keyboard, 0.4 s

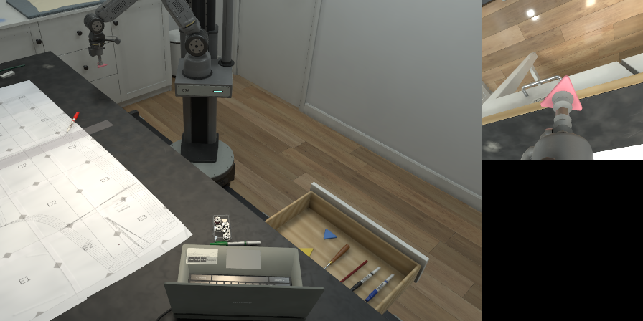R -611 938 1879, 0 100 0, 59 0 -81, 0. Base. Camera 1143, 3 62 79, 100 -5 0

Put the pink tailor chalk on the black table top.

> a24 f2 s14
